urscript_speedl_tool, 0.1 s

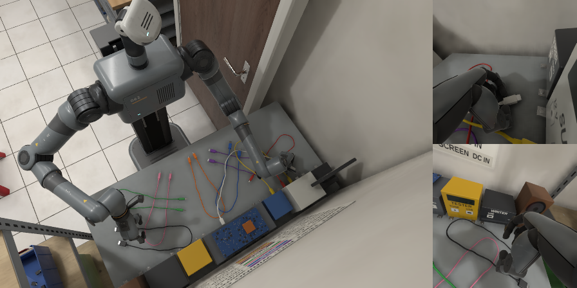R -213 1205 88, 23 97 12, 14 9 -99, 13, tips 17 26 108, 26 67 109, 6 44 75, -13 40 67. L 462 1343 400, 32 92 -22, -36 -9 -93, 9, tips 17 -28 107, 26 -64 109, 6 -44 74, -13 -40 67. Base. Camera 1342, 7 93 36, 100 -7 0

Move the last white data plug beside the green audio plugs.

speedl(in_tool([0.000, 0.000, 0.000, 0.00, 0.00, 0.00]), a=5) # right
rq_move(221) # right
set_thumb([0.000, 0.000, 0.000]) # right
set_index([0.000, 0.000, 0.000]) # right
set_middle([0.000, 0.000, 0.000]) # right
set_ring([0.000, 0.000, 0.000]) # right
speedl(in_tool([0.000, 0.000, 0.000, 0.00, 0.00, 0.00]), a=5) # left
rq_move(226) # left
set_thumb([0.000, 0.000, 0.000]) # left
set_index([0.000, 0.000, 0.000]) # left
set_middle([0.000, 0.000, 0.000]) # left
set_ring([0.000, 0.000, 0.000]) # left
set_base([0.000, 0.000, 0.00])
